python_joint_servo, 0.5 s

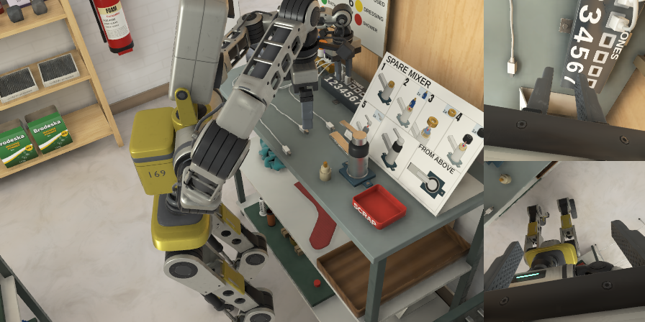R joints 163 32 -116 87 -31 112 -127, 301 -163 460, 0 0 -100, 0 -100 0, 110. L joints 97 59 -92 71 -83 92 -55, 511 403 133, 3 -10 -99, 93 38 -1, 28. Torso joints 403. Base. Camera 203 -975 1085, -4 73 -68, 99 -5 -12
right.servo_j([2.848, 0.556, -2.018, 1.520, -0.541, 1.951, -2.222])
right.gripper.move(0.110)
left.servo_j([1.687, 1.027, -1.606, 1.243, -1.442, 1.602, -0.961])
left.gripper.move(0.028)
torso.move(0.403)
base.move(0.000, 0.000, 0.000)

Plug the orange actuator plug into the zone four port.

right.servo_j([2.848, 0.556, -2.018, 1.521, -0.542, 1.950, -2.222])
left.servo_j([1.338, 1.369, -1.477, 1.533, -0.884, 1.121, -1.261])
left.gripper.move(0.036)
